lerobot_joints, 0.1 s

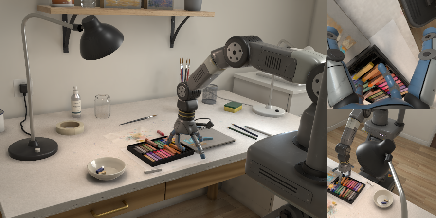R joints -5 76 58 0 43 -95, 517 47 23, 3 0 -100, -17 98 0, 81, tips 0 -97 106, 96 0 108, 0 -3 116, -76 0 122. Torso joints 278. Camera -402 767 560, 79 -53 -31, -55 -84 5
{"j1.pos": -5.3, "j2.pos": 76.5, "j3.pos": 58.5, "j4.pos": 0.1, "j5.pos": 43.2, "j6.pos": -94.7, "grip.pos": 64, "thumb_x.pos": 0.0, "thumb_y.pos": -96.9, "thumb_z.pos": 106.1, "index_x.pos": 95.9, "index_y.pos": 0.0, "index_z.pos": 108.0, "middle_x.pos": 0.0, "middle_y.pos": -2.6, "middle_z.pos": 115.5, "ring_x.pos": -76.0, "ring_y.pos": 0.0, "ring_z.pos": 121.5, "t1.pos": 278.4}

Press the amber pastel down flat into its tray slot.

{"j1.pos": -5.3, "j2.pos": 76.5, "j3.pos": 58.3, "j4.pos": 0.1, "j5.pos": 43.3, "j6.pos": -94.7, "grip.pos": 64, "thumb_x.pos": 0.0, "thumb_y.pos": -97.9, "thumb_z.pos": 105.0, "index_x.pos": 97.9, "index_y.pos": 0.0, "index_z.pos": 106.1, "middle_x.pos": 0.0, "middle_y.pos": -2.7, "middle_z.pos": 115.4, "ring_x.pos": -70.2, "ring_y.pos": 0.0, "ring_z.pos": 123.9, "t1.pos": 278.4}
